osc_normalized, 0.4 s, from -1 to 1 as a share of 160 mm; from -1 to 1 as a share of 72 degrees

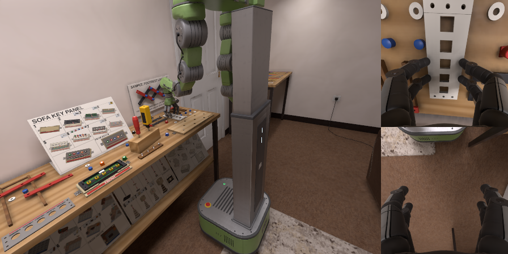R 67 -424 638, -1 0 -100, 100 -1 -1, 126, tips 18 -74 147, 18 74 147, -18 74 147, -18 -74 147. L 568 -43 844, 0 -7 -100, 1 100 -7, 51, tips 18 33 146, 18 -34 146, -18 -34 147, -18 35 146. Base. Camera -381 857 1330, 59 -69 -43, -78 -62 -9

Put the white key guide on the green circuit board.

[0.000, 0.000, 0.000, 0.000, 0.000, 0.000, -1.00, 0.000, 0.000, 0.000, 0.000, 0.000, 0.000, 0.000, 0.000, 0.000, 0.000, 0.000, 0.000, -0.001, 0.002, 0.029, 0.000, 0.000, 0.000, 0.43, 0.000, 0.000, 0.000, 0.000, 0.000, 0.000, 0.000, 0.000, 0.000, 0.000, 0.000, 0.000, 0.000, 0.000, 0.000]
